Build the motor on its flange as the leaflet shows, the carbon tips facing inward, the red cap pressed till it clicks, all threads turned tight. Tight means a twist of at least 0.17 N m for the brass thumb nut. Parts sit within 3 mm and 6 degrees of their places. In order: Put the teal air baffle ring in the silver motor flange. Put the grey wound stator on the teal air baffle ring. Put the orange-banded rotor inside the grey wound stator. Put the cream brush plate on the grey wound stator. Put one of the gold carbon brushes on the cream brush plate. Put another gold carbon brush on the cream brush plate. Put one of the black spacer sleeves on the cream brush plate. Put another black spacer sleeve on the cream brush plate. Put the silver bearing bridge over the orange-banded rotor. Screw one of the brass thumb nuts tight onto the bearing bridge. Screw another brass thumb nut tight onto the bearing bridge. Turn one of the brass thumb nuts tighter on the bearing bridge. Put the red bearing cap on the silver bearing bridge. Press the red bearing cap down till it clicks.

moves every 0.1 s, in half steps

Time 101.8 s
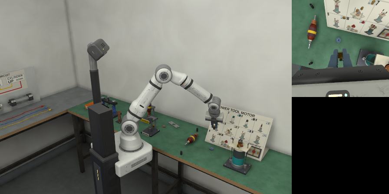C522 R615714638516592537592500461012e525612620

R597486437502528498500
R595486439502526498500
R595490439502524498500
R595496439500522498500
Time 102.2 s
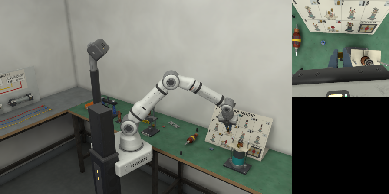C522 R635712625523591535583501444012e536620615

R595500439500520498500
R586514441500516498500
R571536448500512498500
R544548462
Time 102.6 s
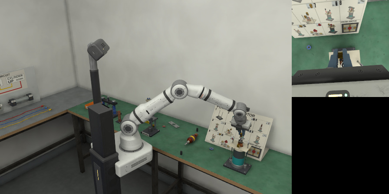C522 R652716613526591532577500436012e548633609

R514548478
R496534489
hold
R498502500
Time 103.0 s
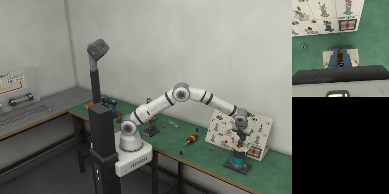C522 R652722611527591532577500436012e551637607

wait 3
R500500500
R500502502
R498506502
R498508502
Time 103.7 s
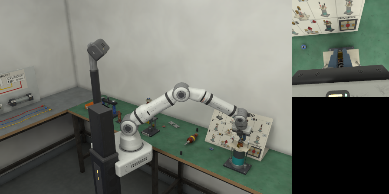C522 R652723612527591532577500436012e551637608

R500510500
R500510500
R500512500
R500510500
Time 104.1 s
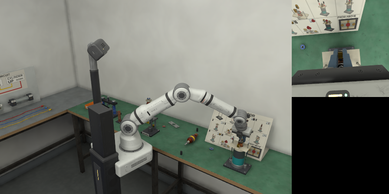C522 R652725612527591532577500436012e551637608

R500510500
R500514500
R498516500
R500516500
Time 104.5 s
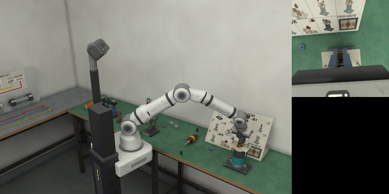C522 R652726612528591532577499436012e552638608

R500520500
hold
hold
R502502500500500500500
hold
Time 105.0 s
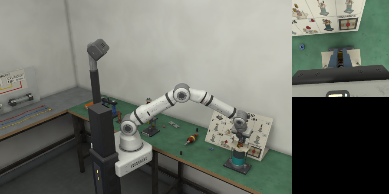C522 R653726612528590532577499436012e552638607

hold
hold
R500500500
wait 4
R500500500500500500521
hold
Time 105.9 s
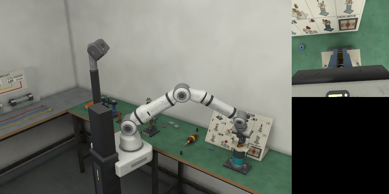C522 R653726612528590532577499436012e552638607

hold
hold
hold
hold
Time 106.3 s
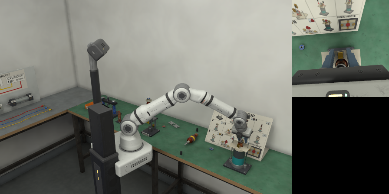C522 R653726612528590532577499436033e552638607

R500494500
R498486500500500502500
R494468509
R489446526500500498500
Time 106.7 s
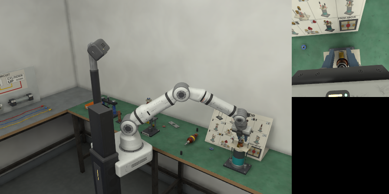C522 R652722613527591532577500436033e551637608

R476446550501498494500
R458468573501496494500
R444500589501494496500
R440522592501494496500
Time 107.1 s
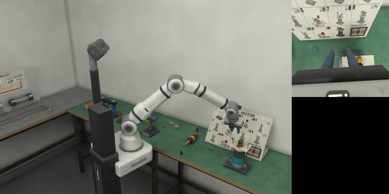C522 R643717628530589534579497438033e543626615

R440536588501496496500
R441542587501496496500
R443546587501496496500
R445548587502496498500
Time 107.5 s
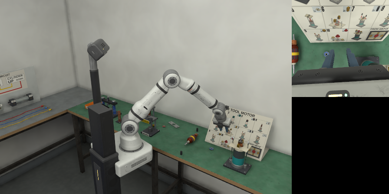C522 R631727647532588535580495440033e537621623

R447548586502496498500
R447548588502496498500
R446548590502496498500
R448548590502494500500
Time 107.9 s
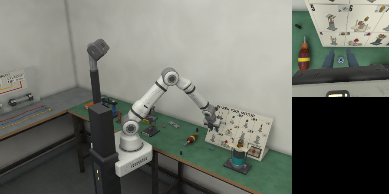C522 R621735663532587537581495442033e536620631

R450546590504494501500
R452542593504494501500
R452540595502492502500
R455538597502492502500
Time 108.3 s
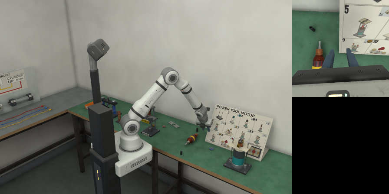C522 R609746685529587540585497447033e536622642

R459536600502492502500
R460530602502492502500
R462524605501490504500
R466518605501488504500
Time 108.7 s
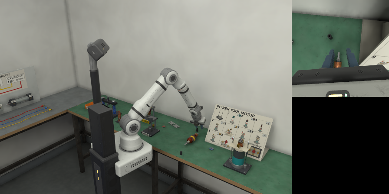C522 R601752707524587542588499452033e536627654

R476512585
R488504542502496502500
hold
hold
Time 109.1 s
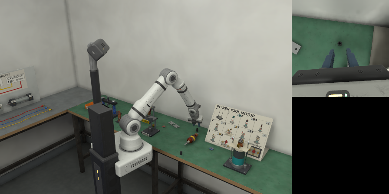C522 R599753715522587544589500455033e536629660

R500498500
R502512509
R508534522
R512550531498502498500
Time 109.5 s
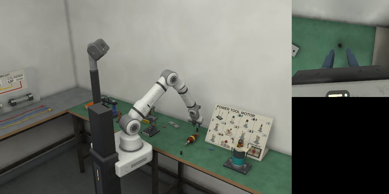C522 R600758718522587544589500455033e537632662

R512554531
R512546525
R509534516
R504522509
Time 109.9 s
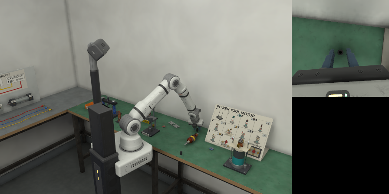C522 R602766723523587543589499454033e541640667

R501508504
hold
hold
R500498500500500500467
hold
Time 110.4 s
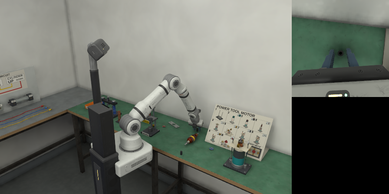C522 R602767723523587543589499454031e542641668

hold
hold
hold
hold
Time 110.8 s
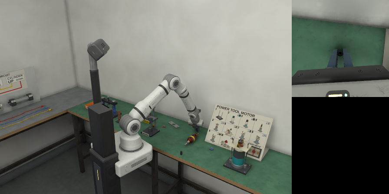C522 R602767723523587543589499454014e542641668

R501486494
R504464489500502500500
R510442471502506500500
R516430450502510500500
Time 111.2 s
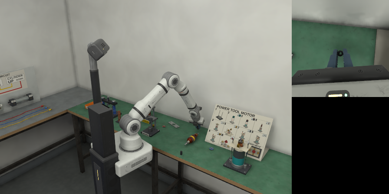C522 R603760720524587543588499453014e540637664

R522428429500512500500
R526430417500514500500
R527436413500516502500
R529438412500518502500
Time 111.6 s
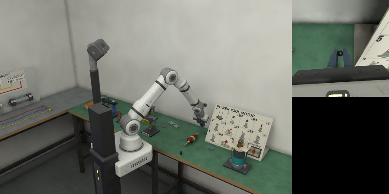C522 R609744702528587540582500443014e536626653

R529442410498518500500
R530444408498518500500
R530446408500518500500
R530448406500518500500
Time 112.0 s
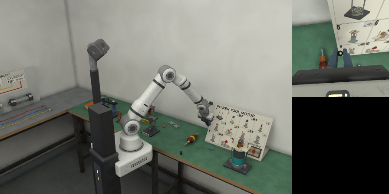C522 R615733682533587536574500432014e532619642

R530450404500520500500
R530452404500520500500
R530452404500520500500
R531454402498520500500
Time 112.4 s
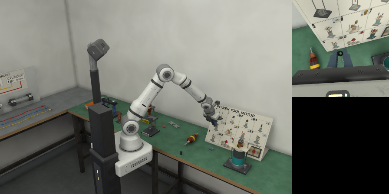C522 R622722662537587531563500423014e528614633

R531456402498520500500
R531458402500520500500
R531458400500520500500
R531460400500520500500
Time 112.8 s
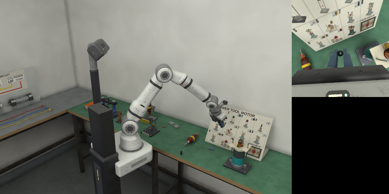C522 R628714641541588525551500414014e526612625

R531464400500518500500
R532468398500518500500
R531474400498518500500
R530484404498518500500
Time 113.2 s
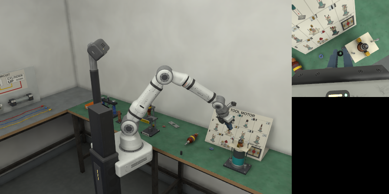C522 R635707620544588519540500408014e527612617

R524502425500514500500
R514522456500508500500
R505526485
R500514498
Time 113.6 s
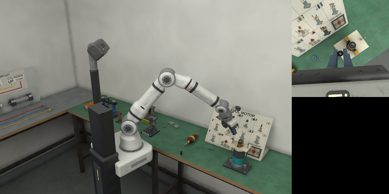C522 R638711612545588517535500406014e530615613

hold
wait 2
R500500500
R502502500
R502504500
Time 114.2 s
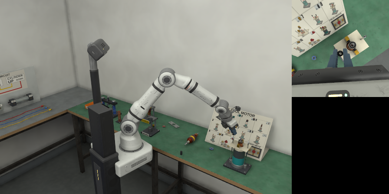C522 R638711612545588517535500406014e530615613

R502508500
R500510500
R500512500
R500512500
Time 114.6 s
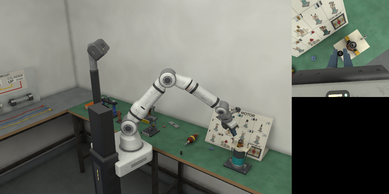C522 R638713612545588517535500406014e531616613

R500512500
R500510500
R500510500
R500510500
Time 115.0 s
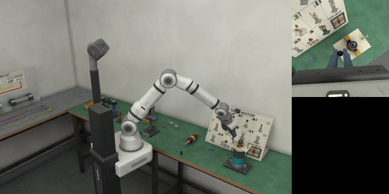C522 R638716612545588517535500406014e532617613

R500512500
R500512500
R500510498
R500510498
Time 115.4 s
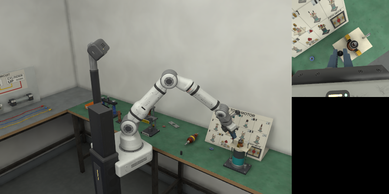C522 R638718612545588517535500406014e533618613

R498512500
R500512500
R500510500
R500510500
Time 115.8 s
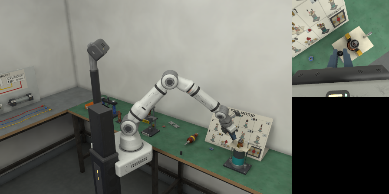C522 R638720612545588517535500406014e534619613

R500510500
R500510500
R500512500
R498512500
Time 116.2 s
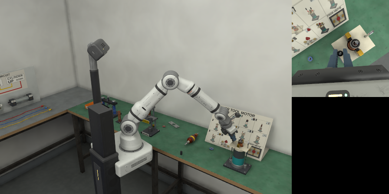C522 R638722612545588517535500406014e535619613

R498512500
R498512500
R500512500
R500510500
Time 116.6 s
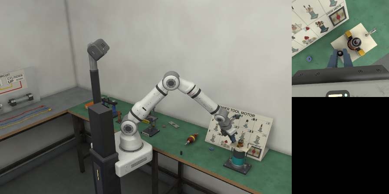C522 R638725612545588517535500406014e536620613

R500510500
R500508500
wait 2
R500500500
hold
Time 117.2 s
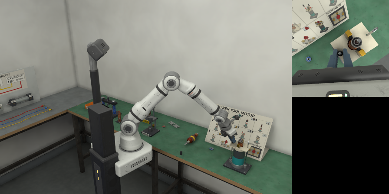C522 R638726612545587517535500406014e537621612

hold
hold
R500500500500500500519
hold
hold
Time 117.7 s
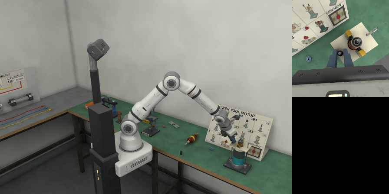C522 R638726612545588517535500406016e537621612

hold
hold
hold
R500494500
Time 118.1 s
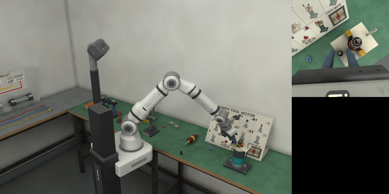C522 R638726612545588517535500406033e537621612

R500480500
R496462501
R487444502
R470446509500494500500
